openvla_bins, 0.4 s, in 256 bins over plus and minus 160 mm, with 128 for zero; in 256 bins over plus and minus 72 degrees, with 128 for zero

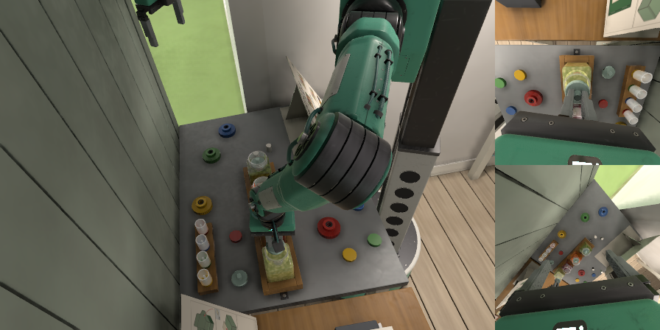R -215 -362 944, 12 65 75, 48 -70 52, 110. L 74 210 958, 12 65 75, -99 4 12, 15. Base. Camera 1062, -13 -65 -75

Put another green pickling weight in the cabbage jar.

128 128 128 128 128 128 255 133 149 150 128 128 128 20 128 128 128
